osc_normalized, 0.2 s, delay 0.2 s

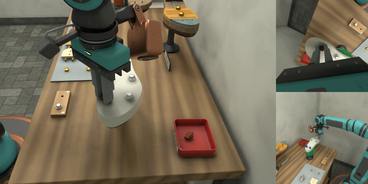R 521 -167 946, 0 -1 -100, -67 74 -1, 15. Camera 561 -528 1263, 6 75 -66, 100 -7 1

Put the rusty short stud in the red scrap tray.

[0.002, -0.001, 0.001, -0.005, -0.003, 0.658, 1.00]
